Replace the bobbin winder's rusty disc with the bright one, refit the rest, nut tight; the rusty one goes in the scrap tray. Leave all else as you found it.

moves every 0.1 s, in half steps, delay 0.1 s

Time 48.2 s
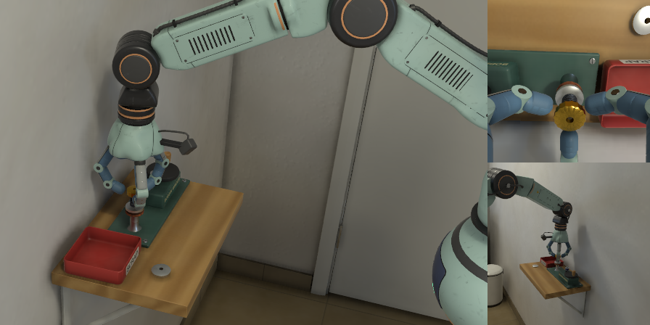C530 R470669516500600500420500440034t500475633i522512632m479513633e552580519

R500500500500604500500
R500500500500602500500
R500500500500604500500
R500500500499604498500
R500500500500604500500
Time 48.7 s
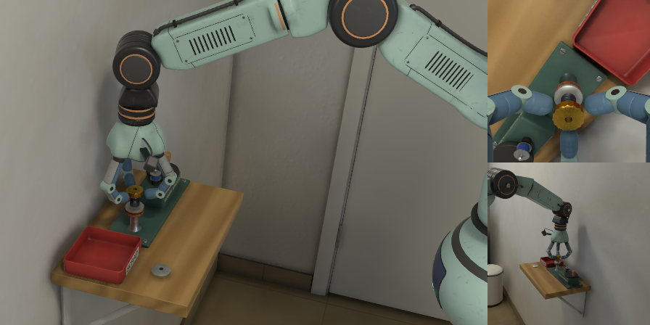C530 R470669516500600500405500532034t500475633i522512632m479513633e552580519

R500500500500602500500
R500500500500602500500
R500500500500602500500
R500500500500602500500t500504500i497498500m503498500
R500500500500578500500t500505500i496498500m504497500
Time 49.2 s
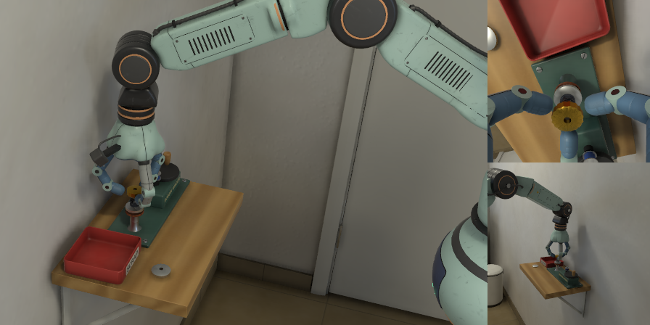C530 R470669516500600500472500596033t500476633i521512632m479513633e552580519

R500500500500548500500t500505500i496498500m504497500
R500500500500524500500t500499500i496498500m504497500
R500500500500512500500t500501498i497499498m503498498
Rt500506496i492496495m508495494
R500500500500498500500t500511494i488493491m513492490
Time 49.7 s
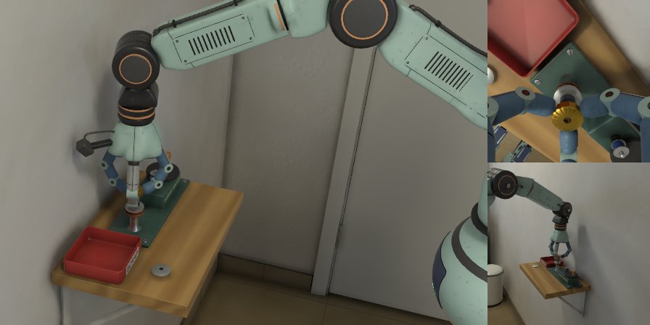C530 R470670516500600500496500600024t500479632i517510632m483510632e552580519

R500498500500464500500t500511493i487492490m514492489
R500498500500424500500t500510494i489492492m512492491
R500498500501400502500t500507496i492493495m509494494
R500498500501396502500t500508495i490492493m511493492
R500498500500394500500t500510494i489491491m513492491
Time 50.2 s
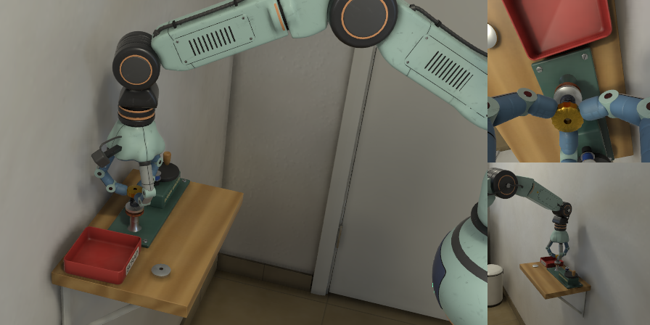C530 R470670516499600501435499576022t500480632i516510631m484509631e552580519

R500498500499394498500t500511493i487490489m514491489
R500498500500394500500i487490490
R500498500500396500500
R500496500500394500500m513491490
R501498502500394500500
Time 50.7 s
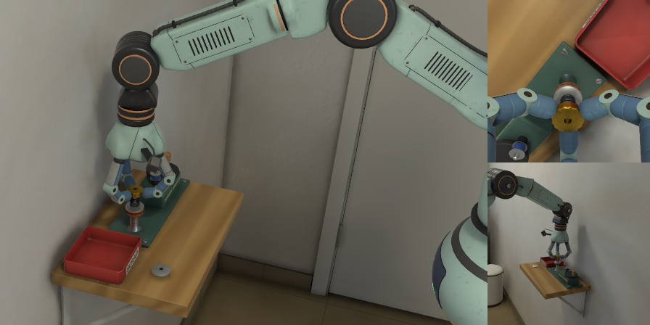C530 R469670516500600500401500488022t500480631i516510631m485509631e552580519

R501498502500394500500
R501496502500394500500
R501498502500396500500
R501498502500396500500
R501496504498394501500
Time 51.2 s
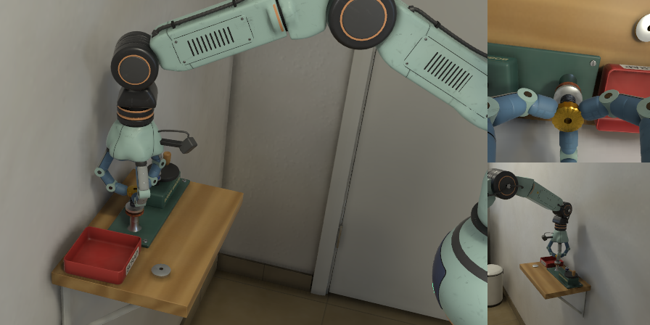C530 R469670515501600500455500411022t500480631i516510631m485509631e552580519

R501498504498394501500
R500498504501394502500i488489490
R500496504501396502500
R500496504500394500500
R500498504500394500500
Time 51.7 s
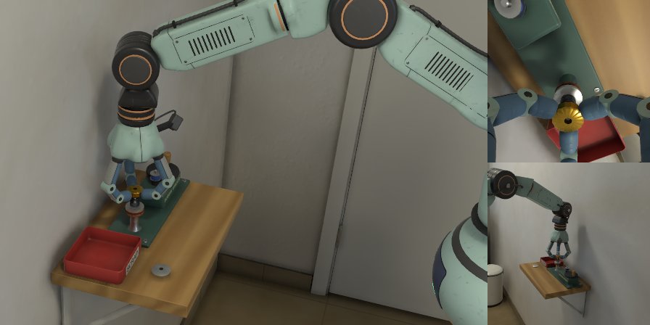C530 R470670515500600500541500409022t500480631i516510631m484509631e552580519

R499498503500394500500
R497496503500396500500t500509495i489491491m512492491
R497498503498426501500t500504498i495495497m505497497
R497498503499464503500t500499500i501500500m499500500
Rt500497500i502501500m498501500
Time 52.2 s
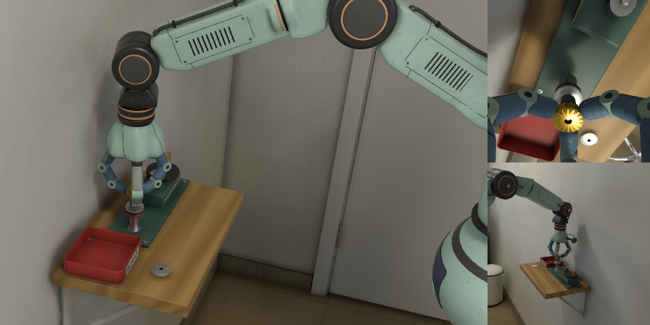C530 R470670516500600500595500468023t500480631i516510631m483510632e552580519

R498498501500498500500t500495500i504502500m497501500
hold
Rt500498500m499500499
R500500500500504500500
R500500500500536500500
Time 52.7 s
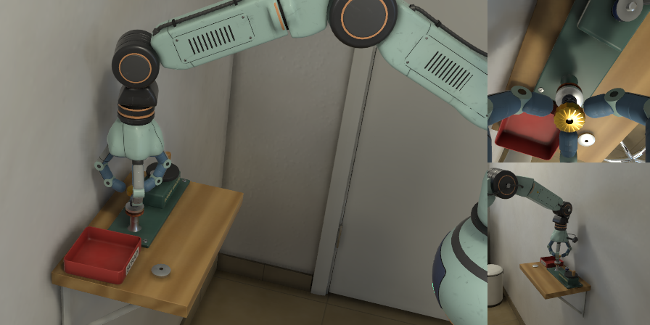C530 R470669516500600500595500469032t500475631i520513631m480511631e552580519

R500500500500576500500
R500500500500596500500m499501500
R500500500500602500500t500500501i501500501m498501501
R500500500499604498500i502500501
R500500500499604498500
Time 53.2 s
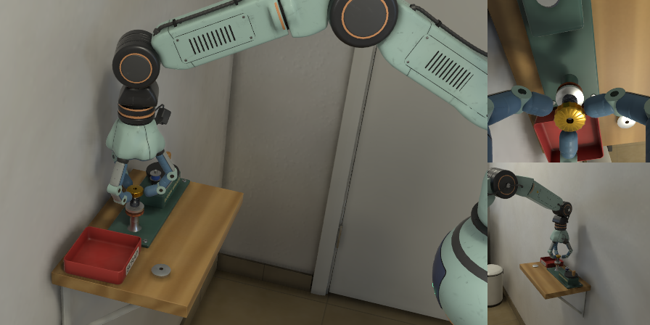C530 R470669516500600500540500408033t500475632i521513632m479512632e552580519

R500502500500602500500m499501501
R500500500500602500500
R500500500500604500500
R500500500500602500500
R500500500499604498500
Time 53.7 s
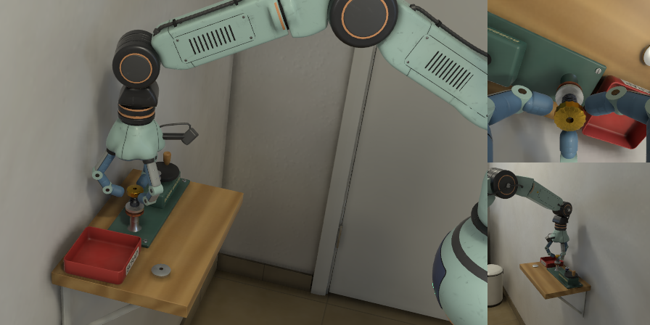C530 R469669516500600500448500415034t500475632i522513632m478513633e552580519

R500500500499602498500
R500500500500602500500
R500500500500604500500
R500500500500604500500
R500500500500602500500
